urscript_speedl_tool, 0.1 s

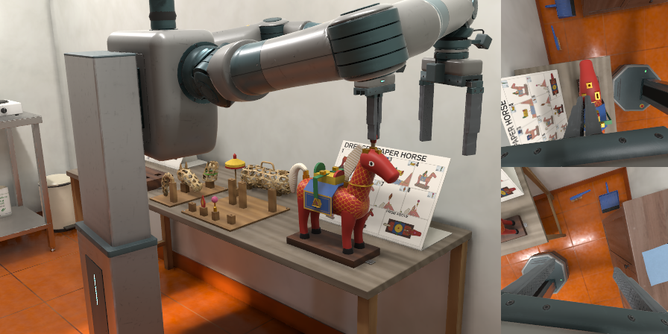R 387 254 1086, 0 100 0, 31 0 -95, 128. L 333 327 1509, 0 100 0, -74 0 -68, 4. Base. Camera 1427, -1 26 97, 100 4 0

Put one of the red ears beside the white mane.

speedl(in_tool([0.000, 0.000, 0.000, 0.00, 0.00, 0.00]), a=5) # right
rq_move(0) # right
speedl(in_tool([-0.002, -0.001, 0.021, 0.00, 0.00, 0.00]), a=5) # left
rq_move(255) # left
set_base([0.000, 0.000, 0.00])
